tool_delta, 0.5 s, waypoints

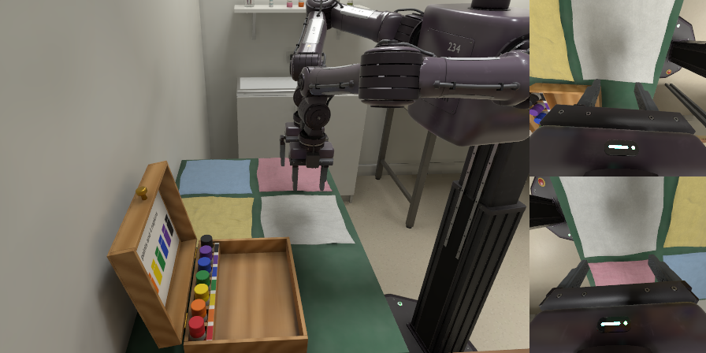R 119 522 999, 1 100 0, -100 1 -3, 110. L 122 522 858, 0 100 0, 100 0 2, 62. Base. Camera 681, 0 50 87, 100 -1 0

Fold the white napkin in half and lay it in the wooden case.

R500500576 L500500577 B500500500
